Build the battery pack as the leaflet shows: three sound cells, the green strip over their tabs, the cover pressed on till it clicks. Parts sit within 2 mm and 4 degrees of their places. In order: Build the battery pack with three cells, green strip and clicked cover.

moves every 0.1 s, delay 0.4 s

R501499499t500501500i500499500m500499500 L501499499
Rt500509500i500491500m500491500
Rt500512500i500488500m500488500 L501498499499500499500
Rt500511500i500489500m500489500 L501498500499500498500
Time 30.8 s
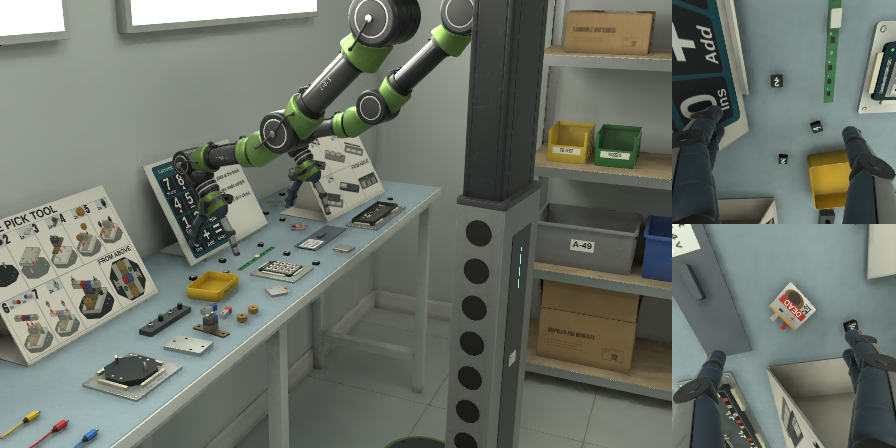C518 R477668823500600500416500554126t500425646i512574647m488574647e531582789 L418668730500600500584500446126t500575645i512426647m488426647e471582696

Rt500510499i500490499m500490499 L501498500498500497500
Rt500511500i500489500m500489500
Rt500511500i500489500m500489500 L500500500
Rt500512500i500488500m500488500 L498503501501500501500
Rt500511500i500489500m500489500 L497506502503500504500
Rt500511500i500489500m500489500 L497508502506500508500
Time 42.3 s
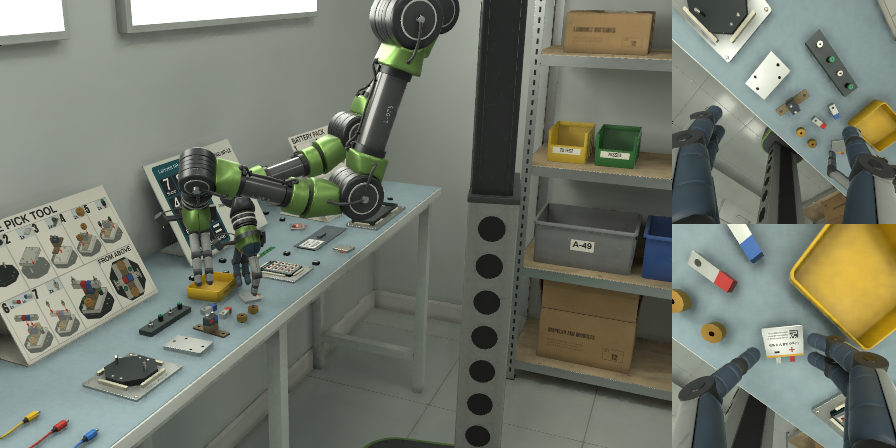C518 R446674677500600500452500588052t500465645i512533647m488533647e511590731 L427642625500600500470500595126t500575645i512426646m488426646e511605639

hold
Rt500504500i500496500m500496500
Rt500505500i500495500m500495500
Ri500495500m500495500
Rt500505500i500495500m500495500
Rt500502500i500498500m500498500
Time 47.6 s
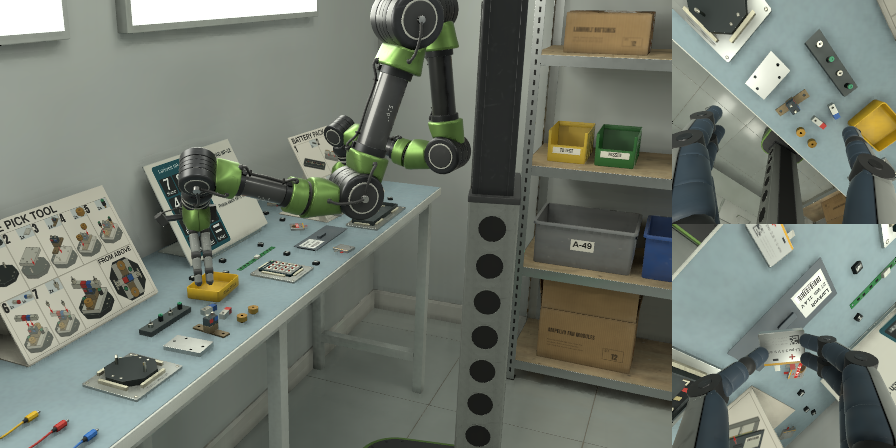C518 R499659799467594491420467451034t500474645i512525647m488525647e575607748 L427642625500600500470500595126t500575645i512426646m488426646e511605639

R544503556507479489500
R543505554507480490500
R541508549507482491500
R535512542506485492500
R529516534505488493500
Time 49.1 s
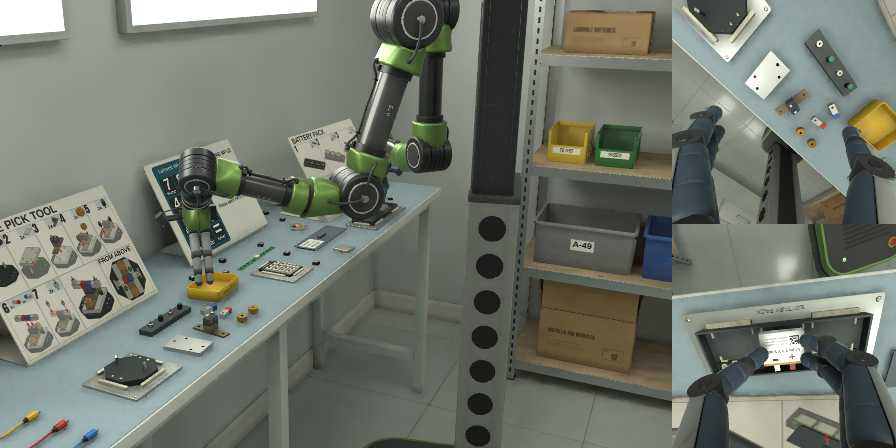C518 R535671846500600500457500410034t500474645i512525647m488525647e563609752 L427642625500600500470500595126t500575645i512426646m488426646e511605639

hold
R500500499
hold
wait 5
R501501501501499502500
R501504501503498503500
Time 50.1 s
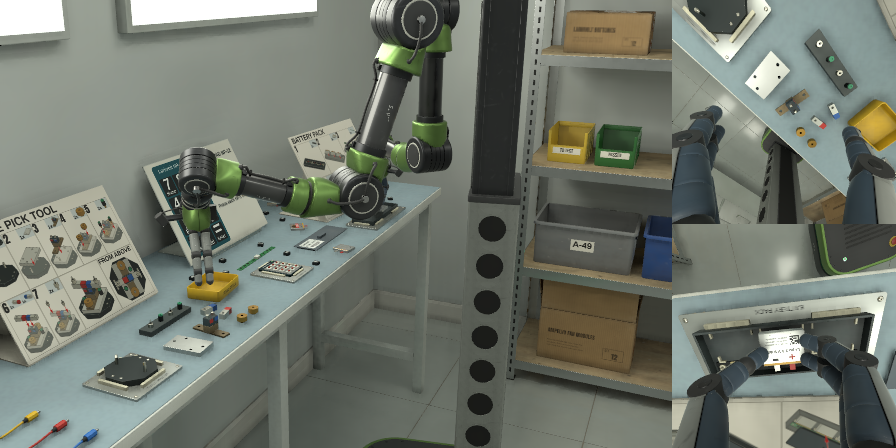C518 R535671846500600500457500410034t500474645i512525647m488525647e563609752 L427642625500600500470500595126t500575645i512426646m488426646e511605639

R502506500505498504500
R502508499506499504500
R502508499
R502507499
R502504497501500500500
R502502496
R502502496498500499500
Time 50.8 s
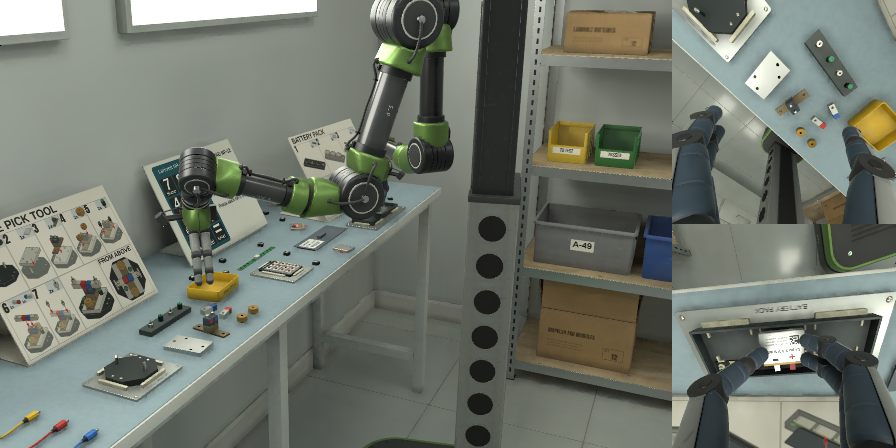C518 R535673846496600504459502409034t500474645i512525647m488525647e565608749 L427642625500600500470500595126t500575645i512426646m488426646e511605639

R501502499495500498500
R501503501493500497500
R500504502493500497500
R501503502
hold
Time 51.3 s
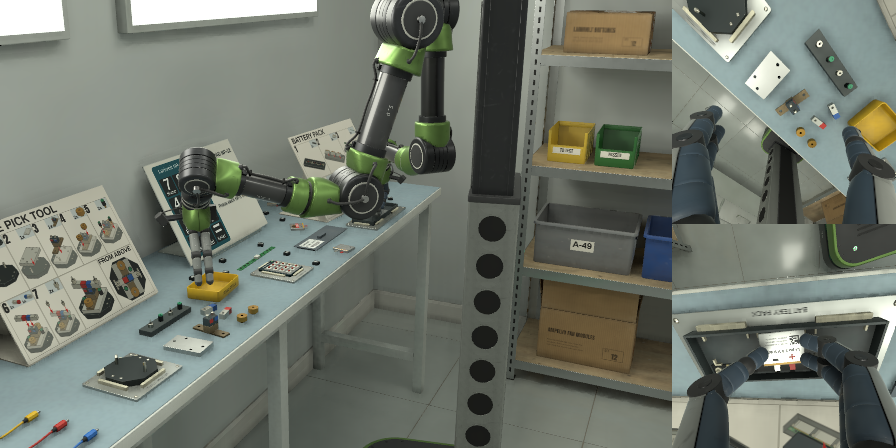C518 R535675845495600506458504409034t500474645i512525647m488525647e565608748 L427642625500600500470500595126t500575645i512426646m488426646e511605639

hold
hold
Rt500508498i500494498m500494498
Rt500503499i500498499m500498499
Rt500498501i500503500m500503500
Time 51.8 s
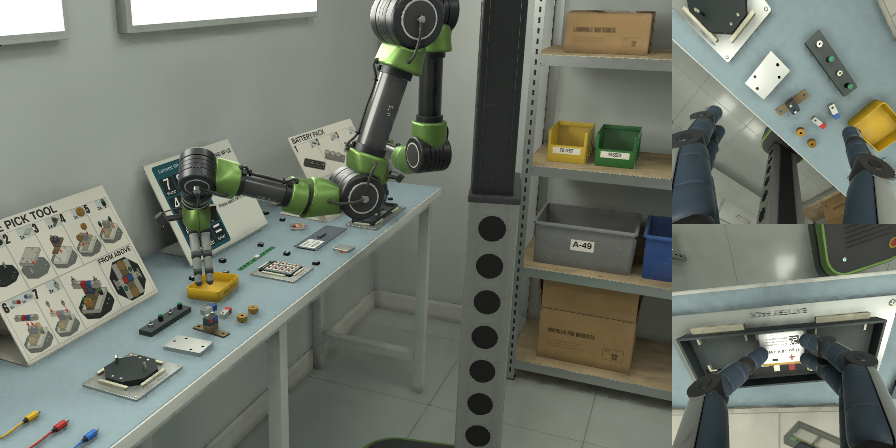C518 R535676846499600499458498409034t500474645i512525647m488525647e563609752 L427642625500600500470500595126t500575645i512426646m488426646e511605639

Rt500496501i500504500m500504500
Rt500495501i500504500m500504500
Rt500494501
Rt500494501
hold
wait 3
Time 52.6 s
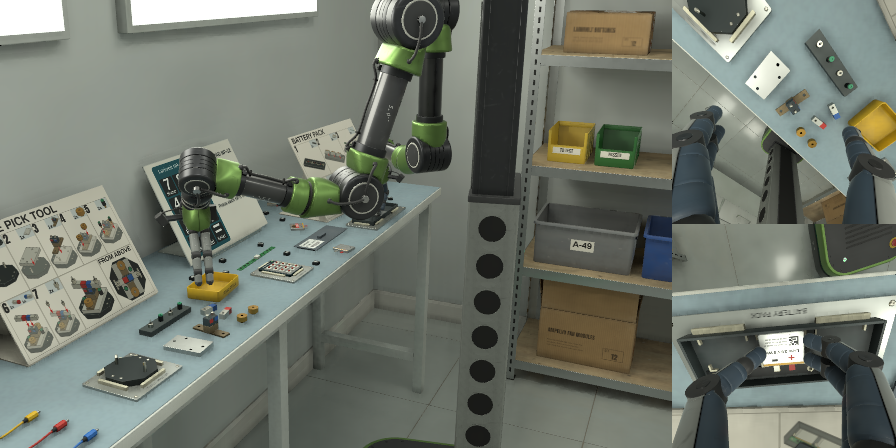C518 R535676846499600499458498409042t500471645i512529647m488529647e563609752 L427642625500600500470500595126t500575645i512426646m488426646e511605639

R500496500t500495500i500504500m500504500
R500493500
R500486499t500497499
R499482497499499499500t500501499i500502500m500502500
R494477491499496498500t500502500
R488476483499492497500
